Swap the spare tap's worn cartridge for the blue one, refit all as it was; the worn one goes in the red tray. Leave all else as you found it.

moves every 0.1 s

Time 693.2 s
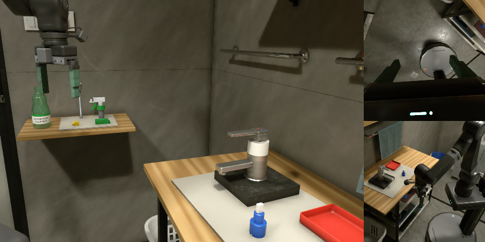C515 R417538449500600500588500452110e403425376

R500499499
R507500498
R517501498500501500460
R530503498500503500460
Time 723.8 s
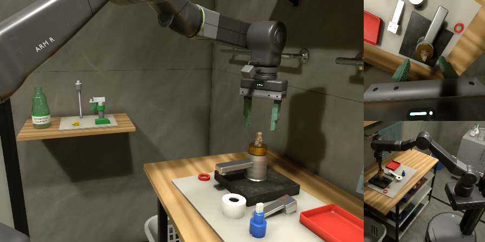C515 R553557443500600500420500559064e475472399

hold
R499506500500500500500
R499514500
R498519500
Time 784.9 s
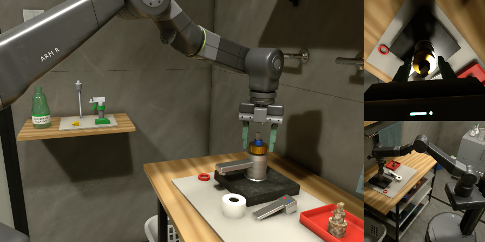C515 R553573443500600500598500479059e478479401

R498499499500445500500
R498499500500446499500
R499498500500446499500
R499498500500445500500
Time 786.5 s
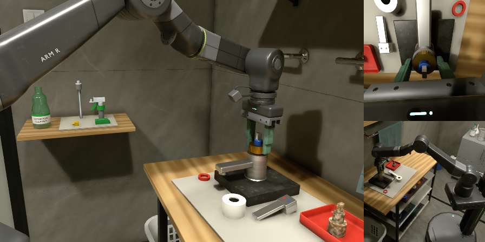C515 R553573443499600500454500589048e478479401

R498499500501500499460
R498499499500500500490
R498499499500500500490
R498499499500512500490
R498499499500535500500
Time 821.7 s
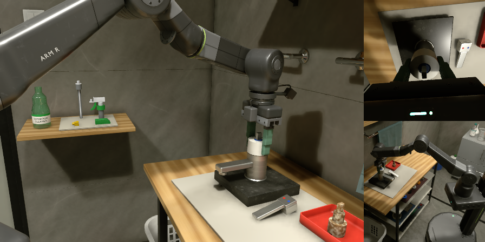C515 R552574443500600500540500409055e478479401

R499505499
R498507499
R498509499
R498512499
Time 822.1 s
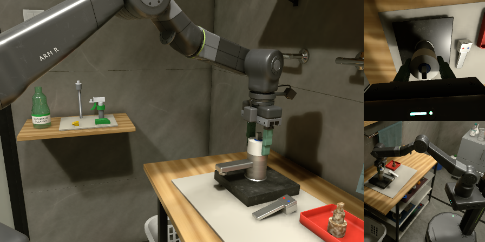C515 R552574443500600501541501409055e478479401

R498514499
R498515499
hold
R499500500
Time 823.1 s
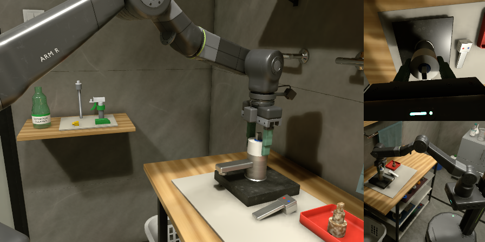C515 R552574443500600500541500409055e478479401

R498498499
hold
hold
R498498499500501500516
hold
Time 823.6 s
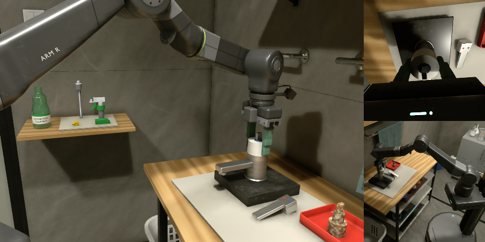C515 R552574443500600500540500408055e478478401

R498498499500500500500
hold
hold
R499498500
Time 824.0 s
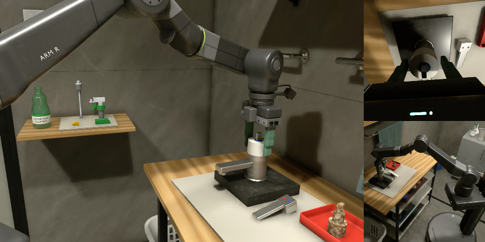C515 R552574443500600500540500408071e478478401

hold
hold
hold
R499489500
R499477500
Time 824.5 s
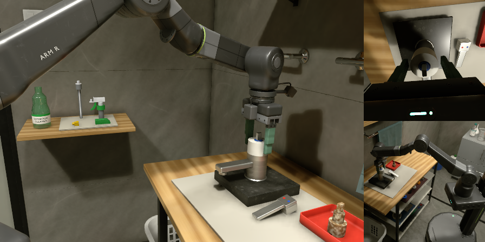C515 R552571443500600500540500408071e477478401

R499466499
R499461498
R501463494500500499500
R503472487501500498478
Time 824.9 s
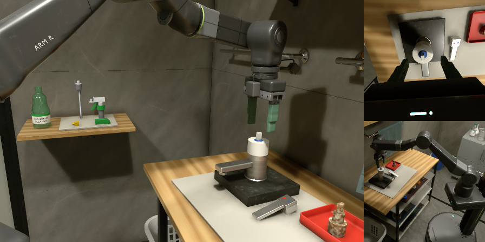C515 R553556441501600501540500408071e475471398

R506492476502500496500
R509511467502500495500
R511525464502500495500
R511531465502500494500
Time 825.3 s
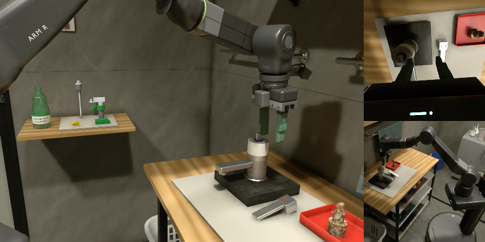C515 R558562427508600504540501408049e476465391

R509536467502500494500
R508539470502500494500
R508541474502500494500
R507541479503500494500
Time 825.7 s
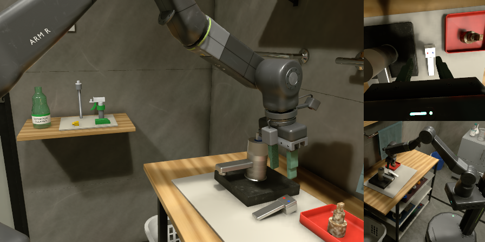C515 R562580415517598508540500408049e480467386

R504534486502500495500
R501525492501500497500
R500512497
R499503499
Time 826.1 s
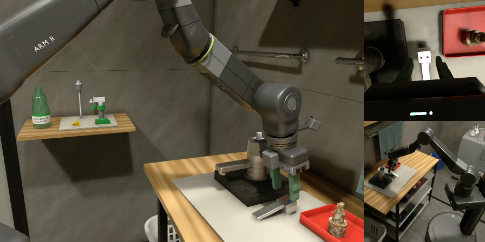C515 R563589412520598509540500409049e484471385

hold
hold
R500506501
R501513501
R502516501
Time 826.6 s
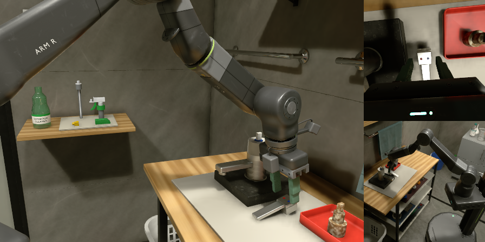C515 R564592412520598509540500409049e485474386

R503516501
R502514501
R501511500
R501506500
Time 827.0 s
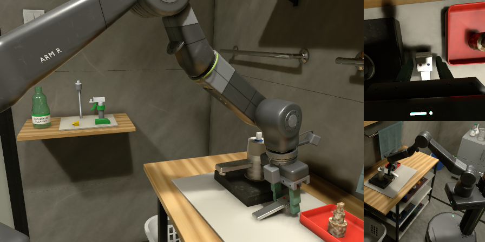C515 R565598413520598509540500409049e487479387

R500504500
hold
hold
R499498500500500499460
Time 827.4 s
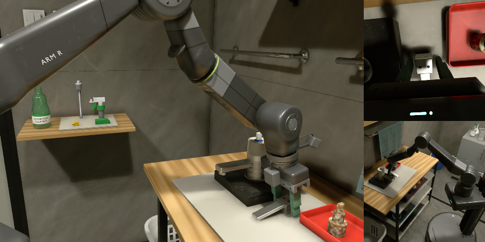C515 R565600413520598509540500409049e488480388

R499499500500500499460
R499499500500500500460
hold
R499499499500500500464
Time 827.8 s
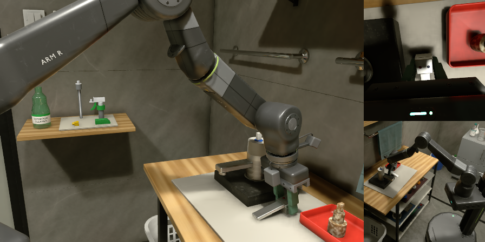C515 R565600413520597509540500409034e488480388

hold
hold
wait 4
R499488500
R498476501
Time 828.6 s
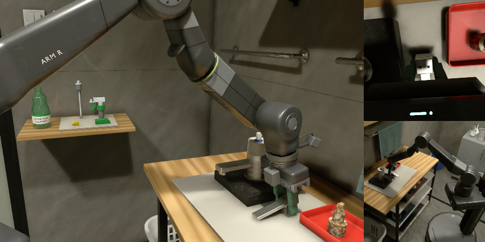C515 R565599413520597509540500409034e487479387

R496463506499500502500
R494455512499500504500
R492451517498500504500
R490453521498500505500
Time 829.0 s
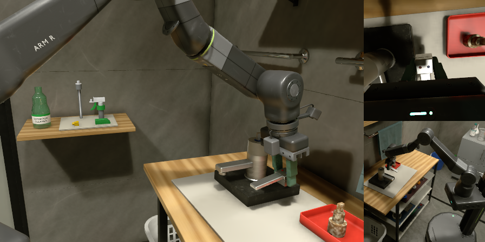C515 R563581417516598507540500409034e482470387

R488455525498500505500
R487457527498500505500
R486460530498500506500
R486463532498500506500
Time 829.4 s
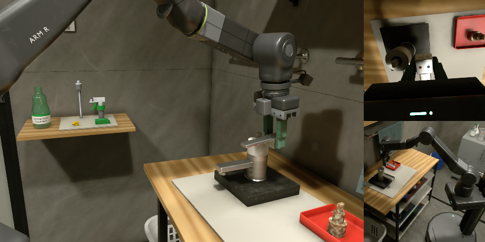C515 R558562429508600504540501408034e476466391

R486474533498500505500
R486486530498500505500
R490501520498500504500
R494511510499500502500
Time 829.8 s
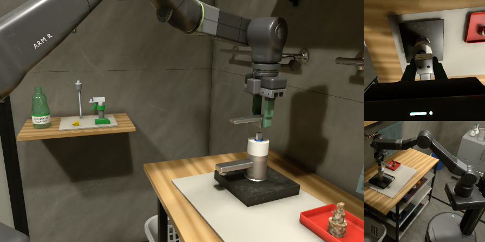C515 R553556442501600501540500408034e475470398

R497510503500500501500
hold
hold
hold
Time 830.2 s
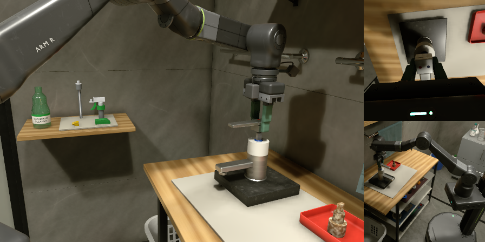C515 R553559443500600501540501408034e475472399

hold
R498500499
R498502499
R499503500
R499504500
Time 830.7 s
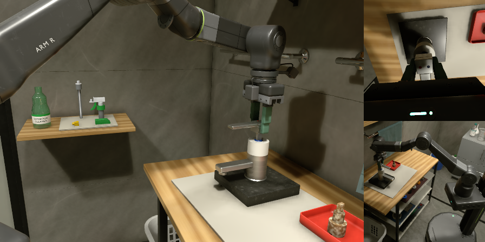C515 R552560443500600500540501408034e475472399

R499504499
R498504499
R498504499
R499504500
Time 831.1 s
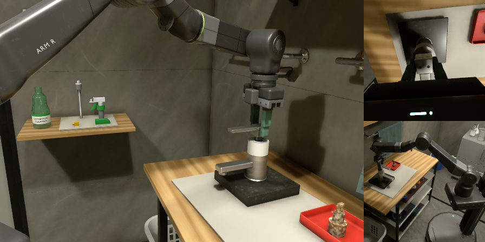C515 R552562443500600501540501408034e476473399

R499504500
R499504500
R499503500
R499503499
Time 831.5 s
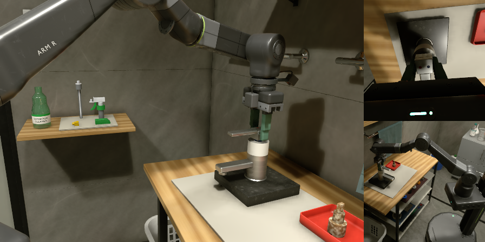C515 R553565443500600500540500408034e476474399

R499504499
R498506499
R498508499
R498510499
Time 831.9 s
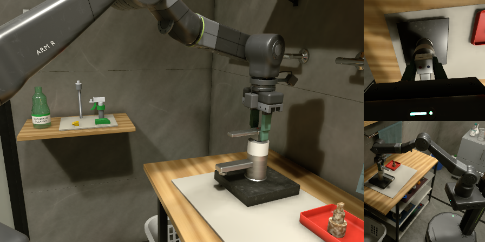C515 R553565443501600501540501408034e476474399

R498513499
R498515499
R499517499
R499518499
